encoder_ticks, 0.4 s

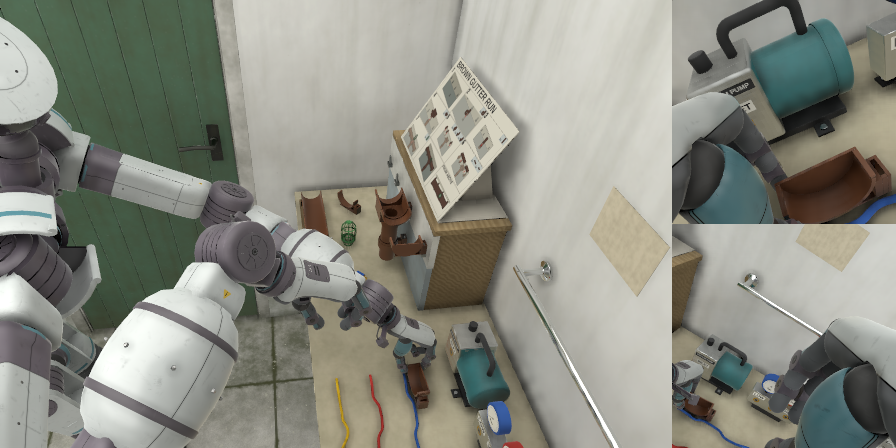R joints 116 100 -79 136 72 -81 56, 470 -464 497, 10 2 -99, 95 -31 9, 24, tips 21 36 153, 34 80 154, 9 80 154. L joints 75 -13 -86 47 35 -49 61, 756 -389 41, -5 -17 -98, -96 28 0, 15, tips 21 -31 153, 23 -80 155, 9 -54 92. Torso joints 537. Base. Camera 239 -914 1161, 35 66 -66, 89 -45 2
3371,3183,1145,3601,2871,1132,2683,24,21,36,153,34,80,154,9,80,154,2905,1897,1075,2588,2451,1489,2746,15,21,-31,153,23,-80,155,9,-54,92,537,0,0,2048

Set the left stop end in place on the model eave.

3372,3183,1145,3601,2871,1131,2683,24,21,35,153,34,80,154,9,80,155,2911,1903,1080,2606,2452,1474,2748,0,23,-53,147,26,-58,148,9,-54,85,537,0,0,2048
